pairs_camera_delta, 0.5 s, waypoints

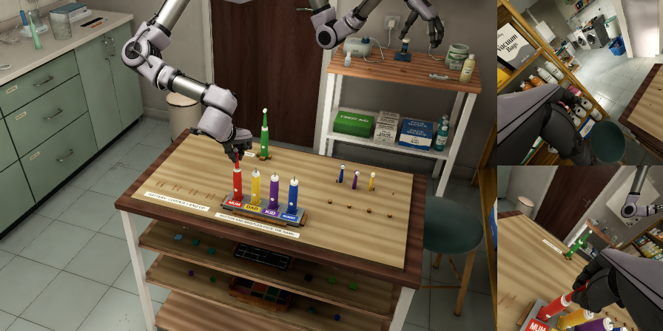R -40 -26 1334, 10 77 63, 44 -61 66, 1, tips 15 38 124, 21 55 126, 5 54 126, -12 43 56, -28 40 51. L 573 -424 1449, 0 82 58, -75 -38 54, 96, tips 15 12 123, 26 -105 124, 5 -106 125, -16 -106 122, -40 -102 103. Base. Camera 953, 0 -82 -58

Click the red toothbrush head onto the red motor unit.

R: position x=+0 y=+2 z=+1 grip=+4 thumb thumb_x=+0 thumb_y=-3 thumb_z=+0 index index_x=+0 index_y=+2 index_z=+0 middle middle_x=+0 middle_y=+2 middle_z=+0 ring ring_x=+0 ring_y=+0 ring_z=+0 little little_x=+0 little_y=+0 little_z=+0 | L: position x=+0 y=+0 z=+0 | base forward=+0 left=+0 turn_left=+0.0
